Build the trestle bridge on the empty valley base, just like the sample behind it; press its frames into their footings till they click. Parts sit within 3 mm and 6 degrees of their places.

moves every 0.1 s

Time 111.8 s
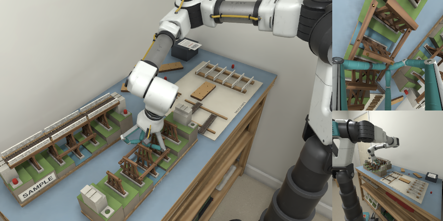C541 R477686416472593522426464556009t500488666i508506667m492506667e523591481

R502506499498499502500
R502506499
R502505499498499501500
R502504499
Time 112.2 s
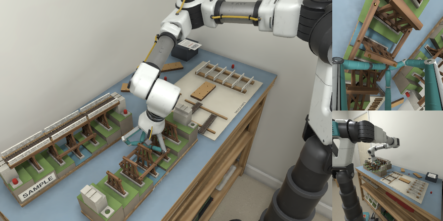C541 R478688416470593520426464556009t500488666i508506667m492506667e524593482

R501503499
R501502499
R501502500
hold
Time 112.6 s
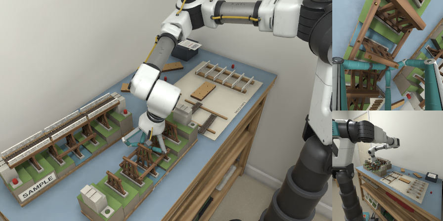C541 R478690415470593519426465557009t500488666i508506667m492506667e525593482

R501502499
R501502499
R501502499
hold
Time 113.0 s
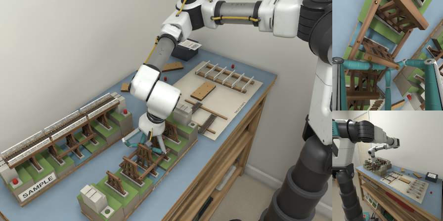C541 R478691415470593519426465557009t500488666i508506667m492506667e525594482

hold
hold
R501498499t500503499
Rt500500499i501499499m499499499
R501497499t500496500i506502500m494502500
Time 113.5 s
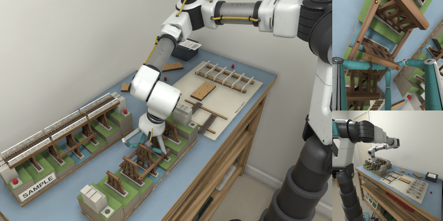C541 R478691415470593519426465557009t500487666i508506667m492506666e525594482

R501497499t500494501i508503501m492503501
R501496499t500494501i508503501m492503501
Rm496502501
hold
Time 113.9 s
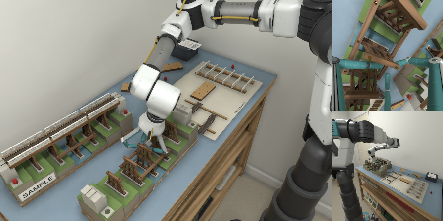C541 R478690415470593519426465557026t500481667i517509668m483509667e525593482

R501498500
hold
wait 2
R501490499
R501481499
